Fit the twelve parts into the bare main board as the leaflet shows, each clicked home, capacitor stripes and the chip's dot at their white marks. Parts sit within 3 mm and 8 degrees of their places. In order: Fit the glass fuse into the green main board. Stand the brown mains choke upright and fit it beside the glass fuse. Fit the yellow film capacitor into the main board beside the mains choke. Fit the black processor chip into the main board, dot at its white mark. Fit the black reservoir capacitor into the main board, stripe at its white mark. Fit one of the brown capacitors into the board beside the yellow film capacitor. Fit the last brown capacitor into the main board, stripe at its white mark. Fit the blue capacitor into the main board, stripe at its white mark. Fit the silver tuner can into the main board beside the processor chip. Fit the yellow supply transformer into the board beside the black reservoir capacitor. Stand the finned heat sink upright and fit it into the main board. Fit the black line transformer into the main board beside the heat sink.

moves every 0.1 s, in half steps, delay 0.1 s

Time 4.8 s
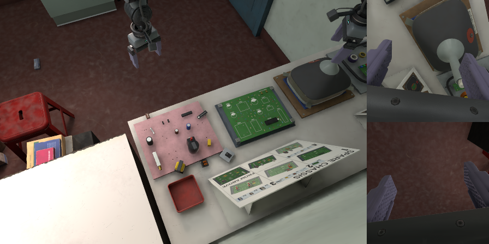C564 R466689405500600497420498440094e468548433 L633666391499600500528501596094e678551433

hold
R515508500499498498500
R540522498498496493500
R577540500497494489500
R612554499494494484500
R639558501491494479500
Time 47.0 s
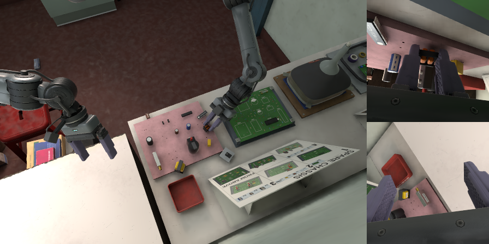C564 R436679303527580447407536507094e334611337 L526736353447575461560501420025e549642440

L513410499491508489500
L528438497473518476500
L542478497458526466500
L551500502453530458500
L557506505452532454500
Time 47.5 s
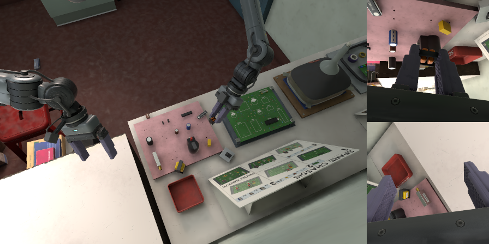C564 R436679303527580447407536507094e334611337 L532719353456576453547475415025e556636454

L561508511455530451500
L564508515461528446500
L568506523468528444500
L571504528473528441500
L572500532476528437500
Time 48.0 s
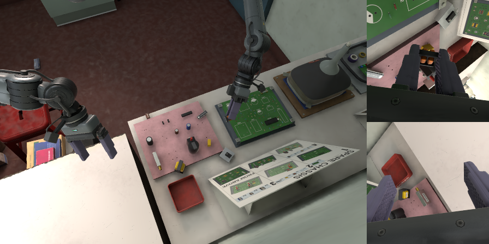C564 R436679303527580447407536507094e334611337 L549721357475571434498432427025e559630465

L572500538480528437500
L573498543486528436500
L575496545491526433500
L576494550498526433500
L575492553501526434500
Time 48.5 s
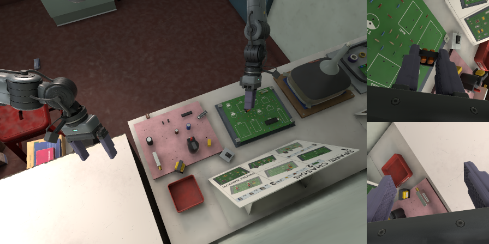C564 R436679303527580447407536507094e334611337 L570720367499568426439441447025e563621474

L574488555504526433500
L570492556505522435500
L559514549501516444500
L544538537497512458500
L522540518496506478500
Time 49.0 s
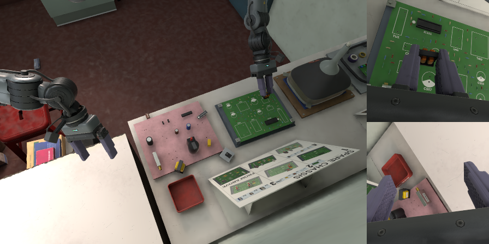C564 R436679303527580447407536507094e334611337 L590720383523563426407491464025e565615479

L507534506498502493500
L502522501
L500514500
L500508500
hold
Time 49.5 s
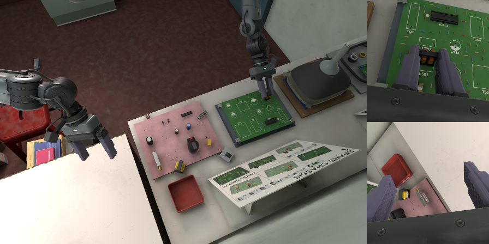C564 R436679303527580447407536507094e334611337 L592728385526559424406500467025e561623477

hold
L501504498504498501500
L499510498508498502500
L499512498507500504500
L501510498507500504500
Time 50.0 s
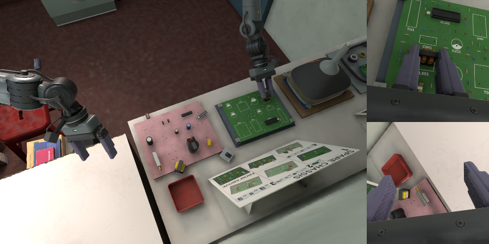C564 R436679303527580447407536507094e334611337 L592729385527561426406500466025e561623476

L500510500
L500510500
L498510499
L498510499
hold
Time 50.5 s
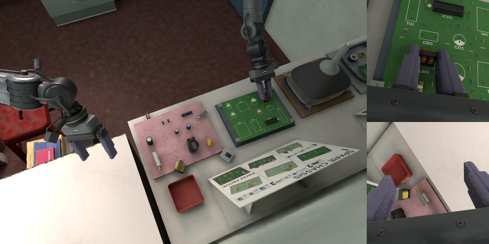C564 R436679303527580447407536507094e334611337 L592732385526564428406499466025e561624474

hold
L496508499502496501500
L496510501502494501500
L496510501502492501500
hold
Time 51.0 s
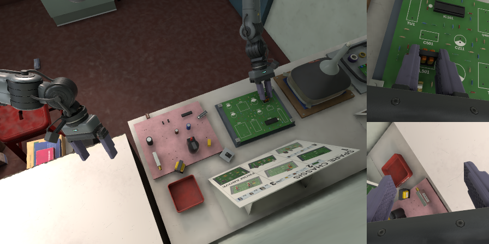C564 R436679303527580447407536507094e334611337 L592732385528563428407500464025e560625474

L496510501501502502500
L496510501501510502500
L496510501504510501500
L496510501504508501500
L496510501504508501500
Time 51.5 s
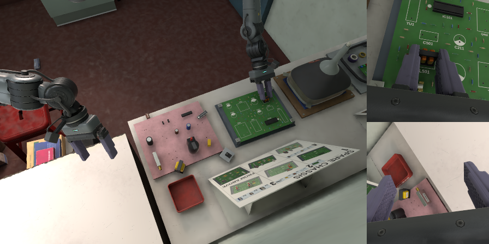C564 R436679303527580447407536507094e334611337 L592732385525563427406499467025e560624474

L496510501504506501500
L496510501502500501500
L494510500502496501500
L494512500502494501500
L494512500503494503500
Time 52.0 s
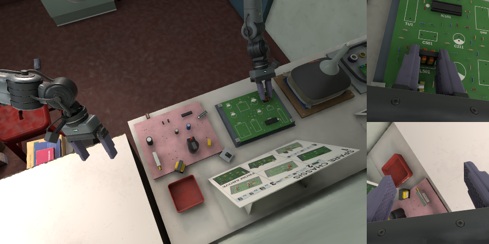C564 R436679303527580447407536507094e334611337 L592732385524563426405500469025e560624474

L494512500503496503500
hold
hold
L494500500
L494490500
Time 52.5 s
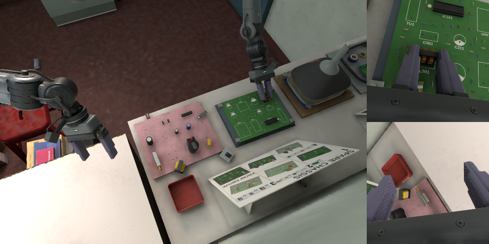C564 R436679303527580447407536507094e334611337 L592732385526563427406500466025e560625474

L497490497
L499496496501502502500
L503500497
hold
hold
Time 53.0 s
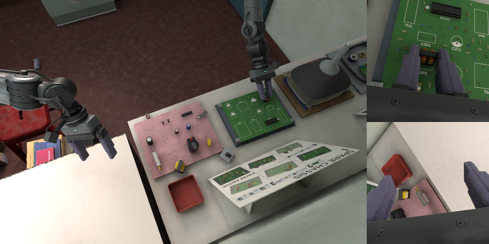C564 R436679303527580447407536507094e334611337 L592731384525565428406499467025e561623475

hold
hold
L500502500
L499504502502502501500
L499506502
L499510502
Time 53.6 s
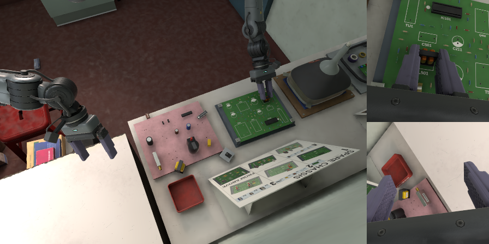C564 R436679303527580447407536507094e334611337 L592731384524565428406499467025e562623475

L499516502
L498518501
L498518501
hold
hold
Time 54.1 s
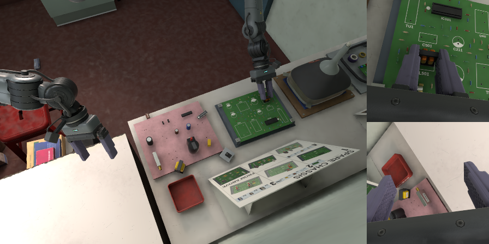C564 R436679303527580447407536507094e334611337 L593731384524564427405498468025e561623474

L495508503
L495498503
L498498501
L501498498
L501500496
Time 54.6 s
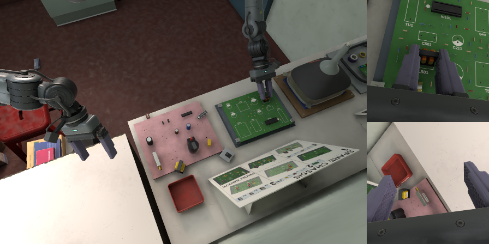C564 R436679303527580447407536507094e334611337 L592731384524566429406499467025e562622475

L501504498
L500510500
L500516500
L498518501
L498518501
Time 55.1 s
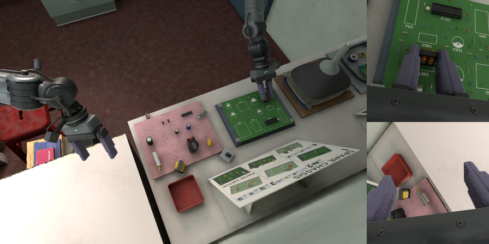C564 R436679303527580447407536507094e334611337 L593731384524564427405498468025e561623474

hold
hold
L498508501
L498498501
L496498505
L496498505
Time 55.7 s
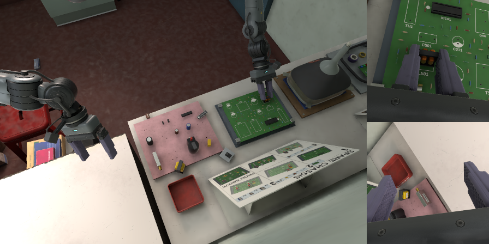C564 R436679303527580447407536507094e334611337 L592731384524565428405499467025e562623474

L499500504
L499502502
L499510502
L500516500
L498518499
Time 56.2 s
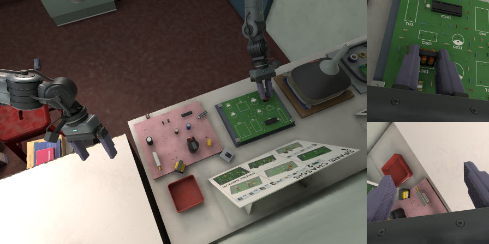C564 R436679303527580447407536507094e334611337 L592731385524565428405499468025e561623475

hold
hold
hold
L498508501
L498498499
L501498496
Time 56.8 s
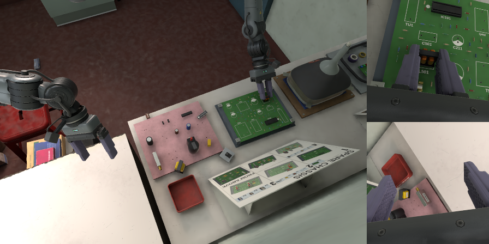C564 R436679303527580447407536507094e334611337 L592731385524564427405499467025e561623475

L504498493
hold
L501502496
L500510500
L500516500
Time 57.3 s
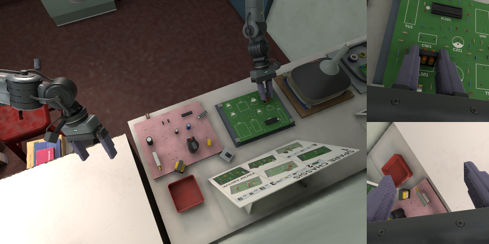C564 R436679303527580447407536507094e334611337 L593731384524566429406499467025e562623474

L498518501
hold
hold
hold
L498508501
L498498501
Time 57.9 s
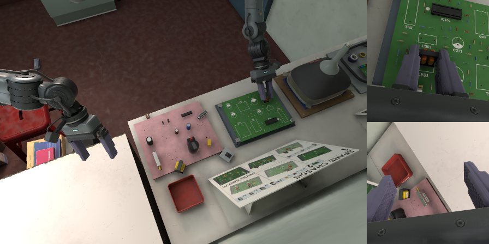C564 R436679303527580447407536507094e334611337 L593731383524564427405498468025e561624474

L496498507
L497498512
L497500510
L499502504
L500510500
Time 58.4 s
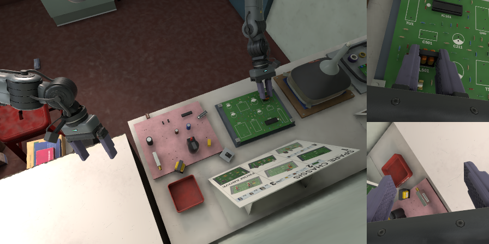C564 R436679303527580447407536507094e334611337 L592731385524566429406499467025e562622475

L499516498
L498518501
hold
hold
hold
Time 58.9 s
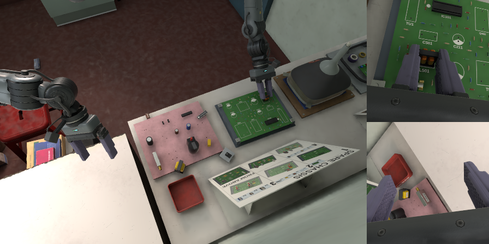C564 R436679303527580447407536507094e334611337 L592731385524564427405498468025e561623475

L498508501
L498500499
L501498498
L504498495
hold
L501502498
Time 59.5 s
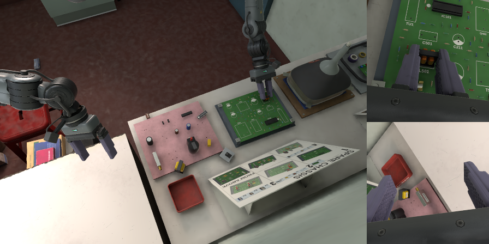C564 R436679303527580447407536507094e334611337 L593731385524566428406499467025e562622475

L500510500
L500516500
L498518499
hold
hold
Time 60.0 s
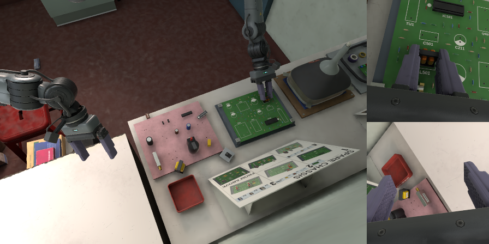C564 R436679303527580447407536507094e334611337 L593732384524565428405499467025e561624474

hold
L498508501502494501500
L495510503502490501500
L495510503502490501500
L495510503503492503500
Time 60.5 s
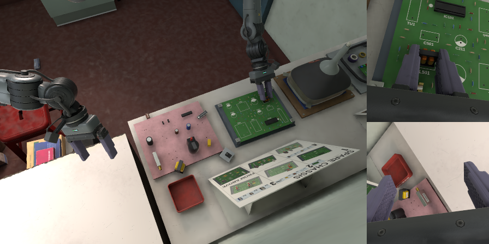C564 R436679303527580447407536507094e334611337 L593733384528564428407500464025e560625474

L495510503503502503500
L495510503503514503500
L495510503503516503500
L495510503504512501500
L495510503504510501500
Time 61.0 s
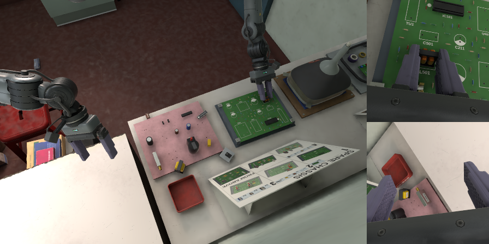C564 R436679303527580447407536507094e334611337 L593733384524564427405499468025e561624474

L495510503504508501500
L495510503504502501500
L495510503504496501500
L495510503504492501500
L495512503501492502500
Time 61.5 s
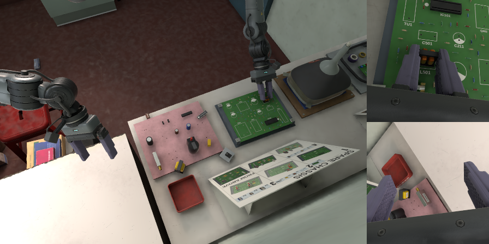C564 R436679303527580447407536507094e334611337 L593733384522565427404500471025e561624473

L495512503501494502500
hold
hold
L495512503504496501500
L496512501504490501500
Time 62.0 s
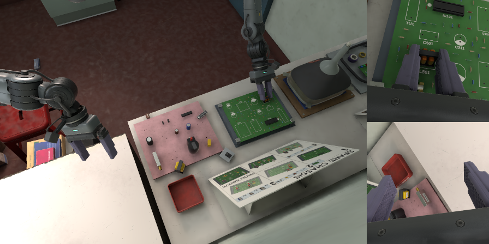C564 R436679303527580447407536507094e334611337 L593733384525564427406499467025e560624474

L496512501504490501500
L495512503503492503500
L495512503503502503500
L495512503504512501500
L495512503504516501500
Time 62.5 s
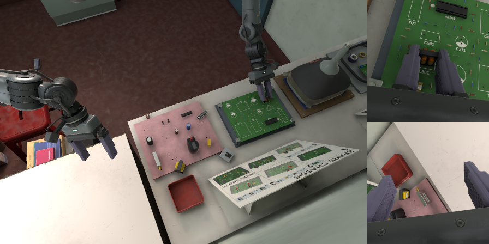C564 R436679303527580447407536507094e334611337 L593733384528564429407499463025e560625474

L495512503504514501500
L495512503504510501500
L495512503504508501500
L495512503504502501500
L495512503503496503500
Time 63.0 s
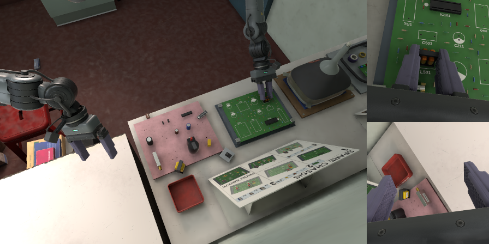C564 R436679303527580447407536507094e334611337 L593733384521564426404500473025e561624473

L495514503503492503500
L493516502504490501500
hold
L493516502
hold
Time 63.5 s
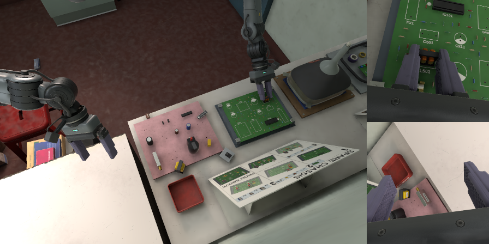C564 R436679303527580447407536507094e334611337 L593733385525564427405500468025e560625474

hold
L494508500
L494502500503498503513
hold
hold
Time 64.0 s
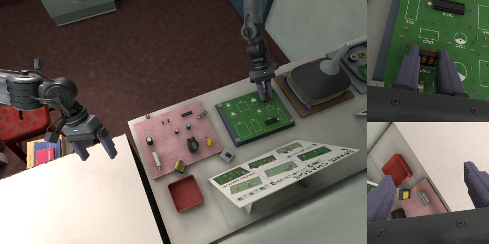C564 R436679303527580447407536507094e334611337 L593733385525565428406500467025e561624474

hold
hold
L498500499
R504504501500498500477 L502494501
R519520507501486504500 L502478501
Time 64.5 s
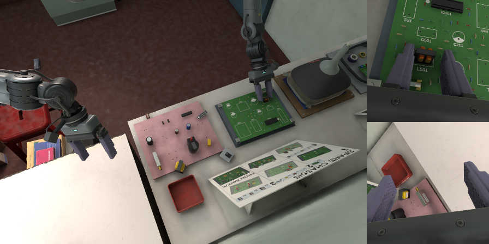C564 R436679303527580447407536507094e334611337 L592733385525565428406499467038e561624474

R535540516500474506460 L498460499
R551562524500462508460 L487440488502504501500
R562574529499452510460 L468434473502508501500
R568574533497450512460 L442456453504510501500
R571572538493448511460 L422484437506512502497
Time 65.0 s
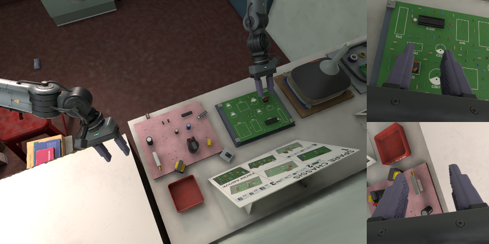C564 R449694309536583457407528476054e341621338 L587720381522566429405500470038e566615478

R574566541492446508460 L413498431506516502500
R577560546490448506460 L415500433504516501500
R579554551489448503469 L416500434504514501500
R579550553489446503500 L416502436506514502497
R581542553485446502500 L415502433506516502500
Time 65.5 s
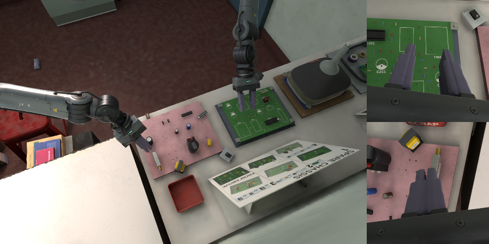C564 R470711322549582471430518431000e356634337 L563719362512570430401500483034e564622471

R584538556481446501500 L417500432506516502500
R583536560480446499500 L416502436506516500500
R579536559481448495500 L414502435506514500500
R564548546485458496500e560524508 L415506433506514502500
R545560533490470497500 L420512437506516502500
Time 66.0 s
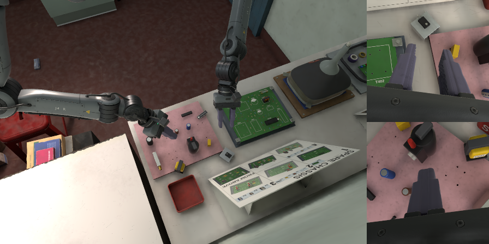C564 R493722337561578485473503404000e375643336 L539719343501574433400500498034e559633458

R522552518497484497500 L435534451504512499500
R505536505499496498500 L452554464502508499500
R496524501 L472552482
R499514502 L493536496
L505522504
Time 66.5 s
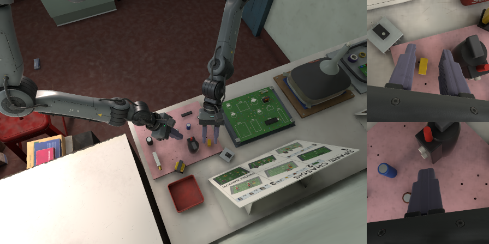C564 R497733340564576488482500402000e384646339 L526730333496576435400500506034e550641444

L501512502
R498500499 L500506500
hold
hold
L500500500
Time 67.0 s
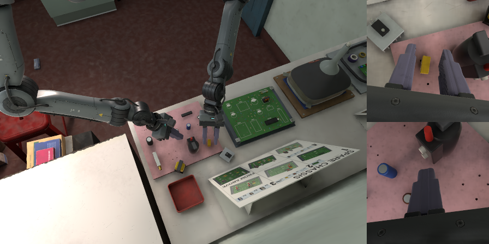C564 R497734340564576488482500402000e384647339 L526732333496576435400500506034e549642443

R500502500 L500502500
R500510500 L498514499
R500520500 L498524499500498500500
R500520500 L498524499
R498516499 L500520500500498500466
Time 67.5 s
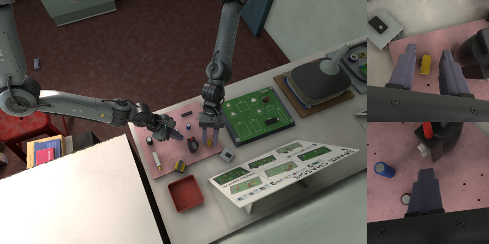C564 R497737340564576489482500402000e385647339 L526736333496576435400500505034e548643442

R500512500 L502512501
R500510500
R500508500
R500506500
R500506500
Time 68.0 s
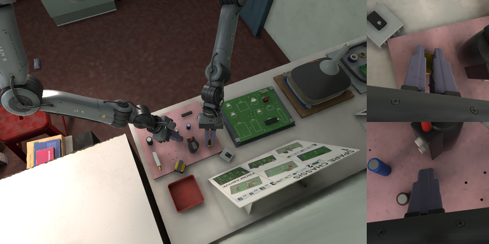C564 R497739340564576488482500402000e387648340 L526738333497576435400500505012e546644441

R500510500
hold
hold
hold
hold
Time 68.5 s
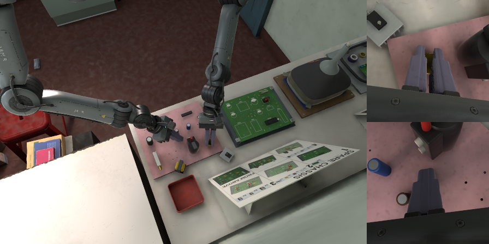C564 R497739340564576489482500402000e387648340 L526738334497576435400500505011e547644441

R501516498 L499496498
R501522498 L499494498
L499492498
hold
R499522498
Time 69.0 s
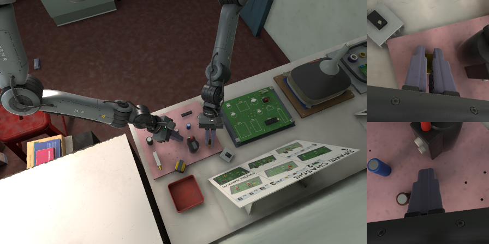C564 R497739340564576489482500402000e387648341 L526738334497576435400500505011e547644441

hold
hold
hold
L497494497489500501500
L496496499481500501500
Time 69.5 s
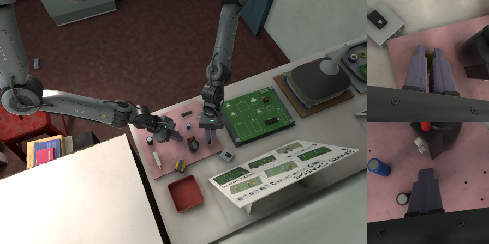C564 R497739341565575489482500402000e387648340 L527738334497576435400500505011e547644441

L498496499477500502500
L498496501477500502500
L497494503477500502500
L497494503478500504500
L497494503487500503500
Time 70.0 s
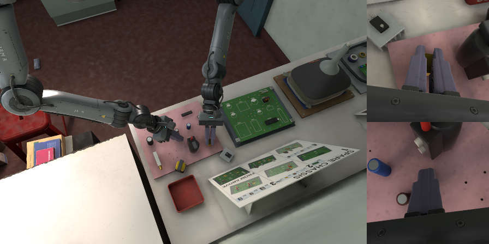C564 R498739341565575489483501402000e387648341 L527737334497561421400501505011e544645445

hold
L496498499510500503500
L497498497523500500500
L497498497529500502500
L495498495529500500500
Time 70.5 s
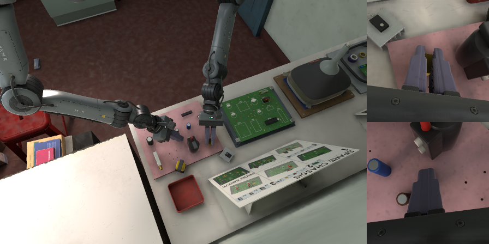C564 R498739341565575489482500402000e387648341 L527737334496567426400500505011e545645444

L496498493530500498500
L496498491529500500500
L494498490529500500500e497500464
L495498488527500499500
L495498488514500502500
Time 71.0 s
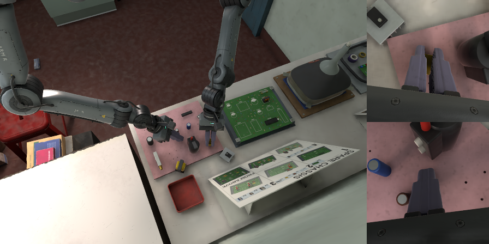C564 R498739341565575489482500402000e387648341 L527738334498586449400500505011e548643437

hold
L494496490487500503500
L496494493475498499500
L495494495470500502500
L495494496470500502500
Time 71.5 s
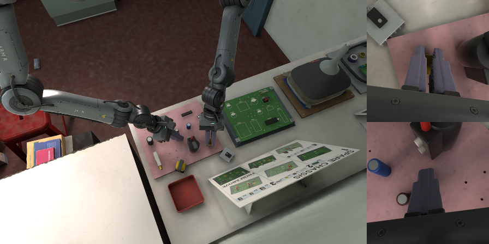C564 R498739341565575489482500402000e387648341 L527738334498583444400500505011e547643437

L495492496481500501500
L495490496
hold
L495490496
hold
hold
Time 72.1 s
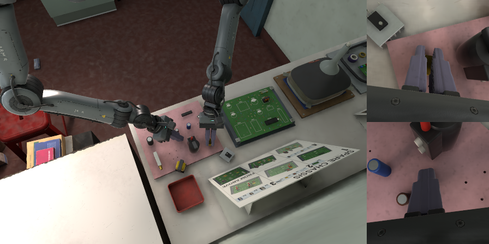C564 R498739341565575489483501402000e387648341 L527737334497576436400500505011e547644441

L496494499489500501500
L496496499479500502500
L496496501477500502500
L496494501477500502500
L495494503476500504500
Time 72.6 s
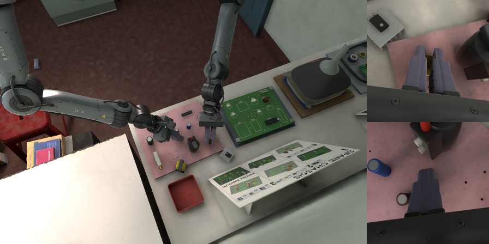C564 R498739341565575489483501402000e387648341 L527737334497569428400501505011e546644444

L495494503478500504500
L495494503485500502500
L495496503495500503500
L496496501508500502500
L496498499518500503500
